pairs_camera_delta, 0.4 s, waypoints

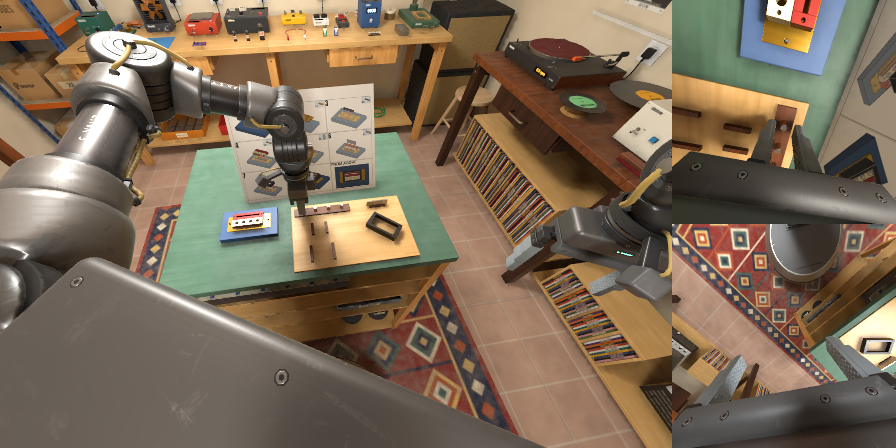R 343 78 384, 0 59 81, -94 -29 21, 110. L -101 -52 719, 0 59 81, -14 -80 58, 24. Base. Head 21 54. Camera 593, 0 -59 -81

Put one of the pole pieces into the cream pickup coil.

R: position x=+0 y=+0 z=+1 | L: position x=+0 y=+3 z=+4 rotation rx=+0.0 ry=+0.1 rz=+0.0 | base forward=+0 left=+0 turn_left=+0.0 | head pan=-0.2 tilt=+0.0
